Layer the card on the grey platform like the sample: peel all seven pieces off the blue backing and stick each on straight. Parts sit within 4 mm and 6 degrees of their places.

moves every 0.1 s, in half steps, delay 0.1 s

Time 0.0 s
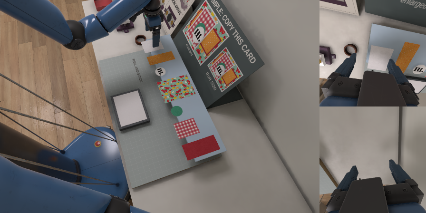C564 R548666217500600500532500405094e474621241 L494666418500600500532500405094e427626379

hold
B496501500
B486503500
B474506500
B462510500
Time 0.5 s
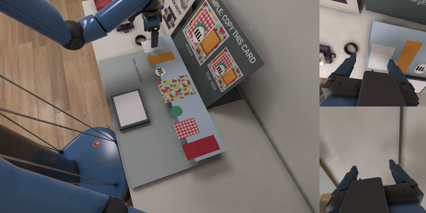C564 R546667216499600500532500405094e471621241 L491667418499600500532500405094e424626379

B452512500
B444513500
B441514500
B442515500
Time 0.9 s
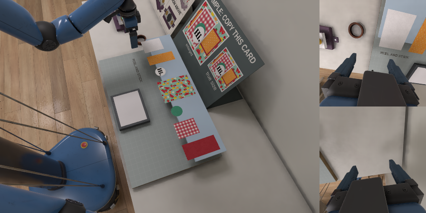C564 R521666214500600500532500405094e450621239 L467666416500600500532500405094e403626377

B445514499
B451512499
B461509500
B472507500
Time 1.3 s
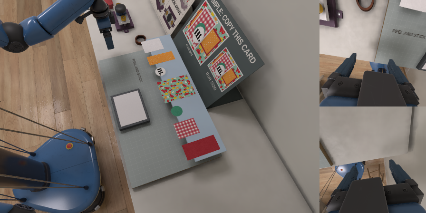C564 R497666212500600500532500405094e425621237 L442666413500600500532500405094e378626375

B483504500
hold
L508504501
hold
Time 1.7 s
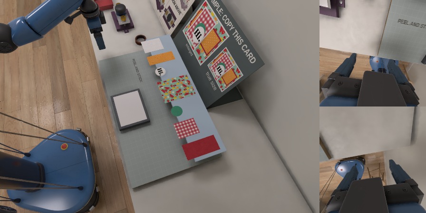C564 R491666211500600500532500405094e416621236 L436666413500600500532500405094e369626374

hold
hold
hold
R495494507502502499500 L497494497499498498500
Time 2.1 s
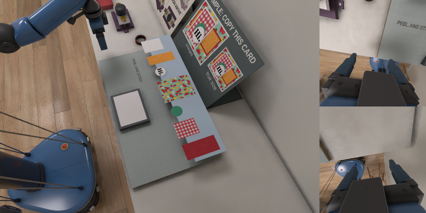C564 R492666211500600500532500405094e417621236 L437666413500600500532500405094e370626374

R499494514506504500460 L505494493496496495460
R498490525511508498460 L509490489492492491460
R496484538516512497460 L511484485489488488460
R491478550521518497460 L511476480487482485500
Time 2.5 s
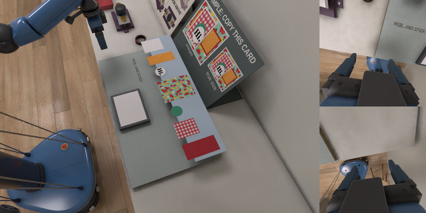C564 R491664216501600506527505404083e416621236 L438664411505600496536494407087e369627374

R489470560526520496460 L513472475481480482460
R486468566527522495460 L513470473480480480460
R487470567527522495473 L515470471482478479469
R488470566529522496500 L516470473482478479500
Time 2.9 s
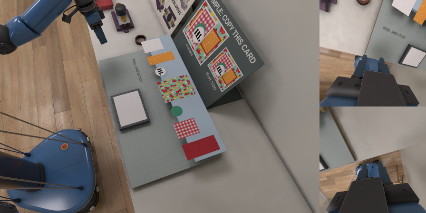C564 R489658229508597524513523403025e412624238 L441658405520597485548477415030e367628374

R490472565529522496500 L517470474482478479500
R491472566529522493500 L518470471480478477500
R490470567529522493500 L516470470479478479500
R487468567529522496500 L516470473480478480500
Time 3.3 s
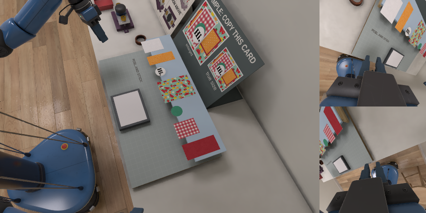C564 R487652244517589542498543410020e406627241 L445652399539589476556457429020e362630372

R488468566529522496500 L515470474482478479500
R488470566529520493500 L516470473482480479500
R490470567529520493500 L518470471482480479500
R490470567530522495500 L516470470480478477500
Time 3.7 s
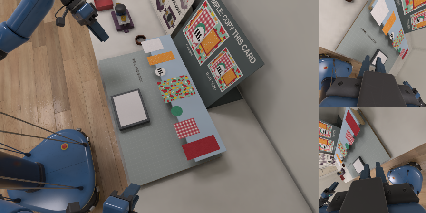C564 R484645259529578556486561422020e398631244 L449645393556578472558439447020e357632369

R488470566529522496500 L515470471480478477500
R488470566527522495500 L516470473482478479500
R488470566529522493500 L516470473482478479500
R490470565529522493500 L516470473482478479500
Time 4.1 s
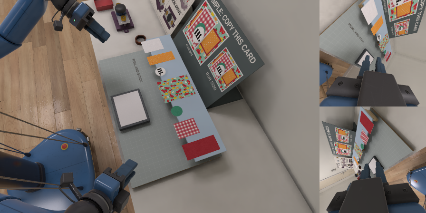C564 R482638274542564565476577440020e388634248 L452638387572563473555423467020e350634364

R490470562527520495500 L515472474483480480500
R491474553523518496500 L513476475484484482500
R491480542519514497500 L510480481487486485500
R494486529513510497500 L508486488491490489500
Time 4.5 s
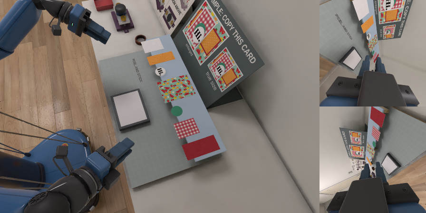C564 R480632287554550568472587459020e376635251 L455632381584549477547413484020e343635359

R497492518509506498500 L505492493495494494500
L503496497
hold
R500500500
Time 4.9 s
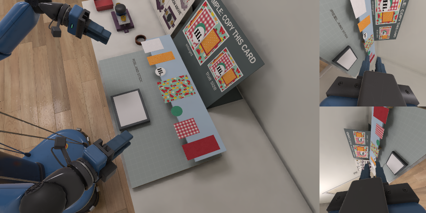C564 R479631290557545569471589465020e373636252 L456631380587545479544411490020e341635357

hold
hold
R500506500e500508500 L499506498e499508498
R500520500e500522500 L499520498e499522498
R500534500e500536500 L500534500e499536498
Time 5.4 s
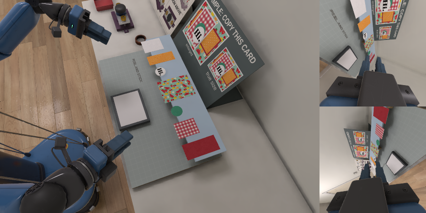C564 R479631290557545569471589465020e373636252 L456631380587545479544411489020e341636357

R500546500e497542500 L500546500e499542498
R500552500e494542500 L500552500e496542498
R500548500e496540501 L500548500e496540498
R500540500e497538500 L500540500e499540498
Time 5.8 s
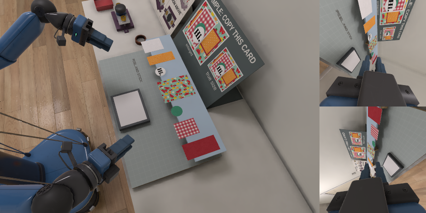C564 R480641290557545569471589465020e372645252 L456641380587545479544411489020e340645357

R500538500e500540500 L500538500e500540500
R500536500e500540500 L500538500e500540500
R500538500e500540500 L500538500e500540500
R500538500e500540500 L500536500e500540500
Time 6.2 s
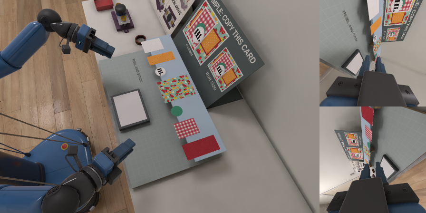C564 R479650290557545569471589465020e372654252 L456651380587545479544411489020e340653357

R500538500e500540500 L500538500e500540500
R500534500e500540500 L500536500e500540500
R499528498e503540500 L498528501e504540502
R499514498e503526500 L498514501e504526502
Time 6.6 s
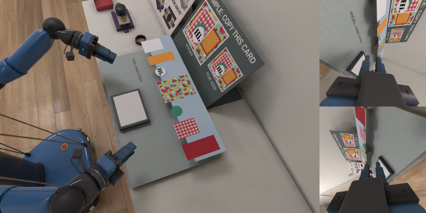C564 R480659290557545569471589465020e372662252 L456659380587545479544411489020e340662357

L500502500
hold
hold
hold
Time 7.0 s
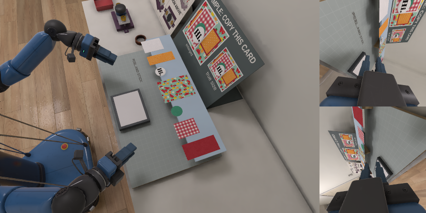C564 R480661290557545569471589465020e373666252 L456661380587545479544411489020e341665357

R498504504500496500480 L514504488500494497505
R499508508497488500500 L533508477500488494500
R499514514497480500500 L555514463501480489500
R497518518498472501500 L573516450501472486500
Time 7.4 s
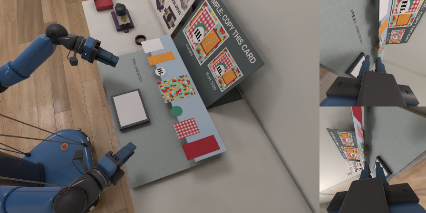C564 R479661291554546571473589463020e374666252 L460662377588543483543410491020e340665356

R496522520497468503500 L581516440501470483500
R494522521494468502500 L581516440501470483500
R494520521496470501500 L575516446501472486500
R496518520497472500500 L570512450501474486500
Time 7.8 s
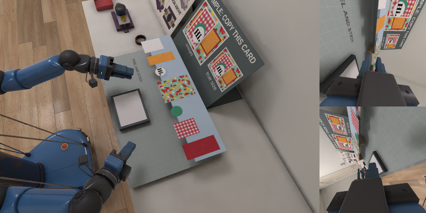C564 R478666295536548580481588456000e382665251 L477666365594533503533406499020e344665355

R497516518496474501500 L566512451501474486500
R496516517497476503500 L564512452501476486500
R496516517497476503500 L563510453501476486500
R498512513497480500500 L551508461501480489500
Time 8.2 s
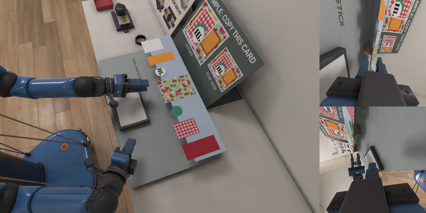C564 R478670299519550584490586451000e390663251 L492669354595523522523403504025e357663351

R499508508497486500500 L534504473501486492500
L518502487
hold
hold
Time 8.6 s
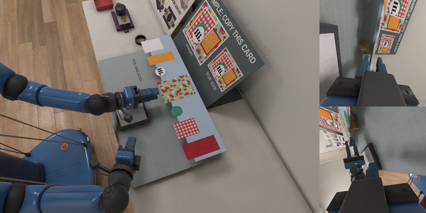C564 R478672301510552585495586448000e394662252 L500670348593517532516401505025e367659347

hold
L504500502
L511500504
L522500507
